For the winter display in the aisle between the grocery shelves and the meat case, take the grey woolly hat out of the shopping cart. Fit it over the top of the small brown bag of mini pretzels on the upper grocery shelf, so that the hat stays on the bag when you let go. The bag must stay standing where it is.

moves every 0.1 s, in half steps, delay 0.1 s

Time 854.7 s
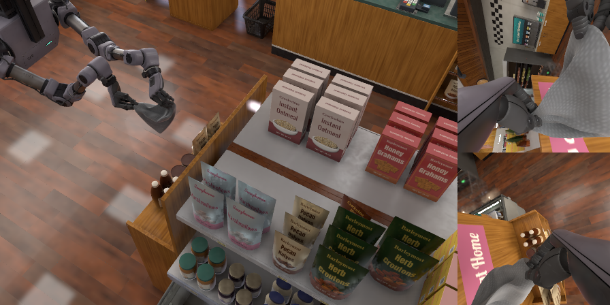C552 R392819563592537484460586469000t516536625i521552626m505550627r489547622l472548609e301834594 L432809554565570471529512595001t515463625i521447626m505446626r489453621l472451610e345791636

R507458490504516476500 L496430482492508484500
R507458490502516477500 L495430480492508484500
R510458489502514475500 L495430480492508484500
R509458487503514474500 L492428482490508483500
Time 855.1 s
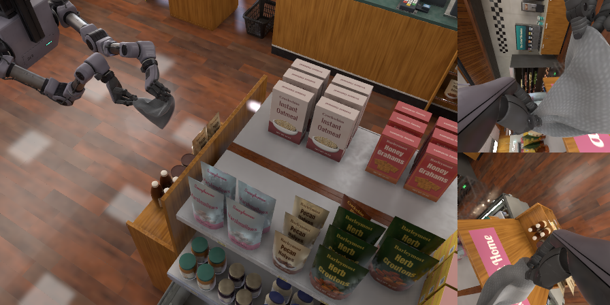C552 R394809560594521473472593476000t516535625i521552626m505550627r489547622l472548609e302833595 L431793550571560463537514592001t515463625i521447626m505446626r489453621l472451610e345785635

R508458485504514476500 L489428481490508483500
R508458485502512477500 L487426482489508485500
R508458485501512478500 L488426484489508485500
R506464489501510479500 L490436487490506487500
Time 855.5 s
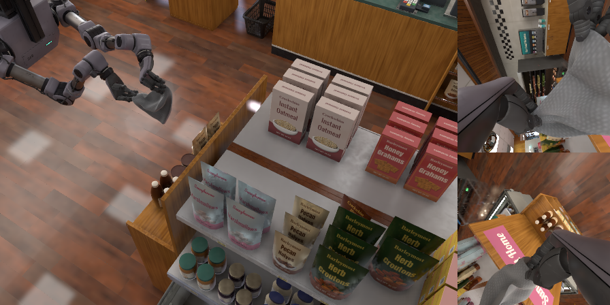C552 R396798556593503463489597480000t515535625i521551626m505550626r489547622l472548609e303831594 L429775545575547453545516588001t515463625i521447627m505446627r489453621l472451610e344779634

R505470491500508482500 L490450489490504489500
R505476491500506487500 L491460491494504492500
R504484494500504491500 L493474494496502495500
L497484499496502497500
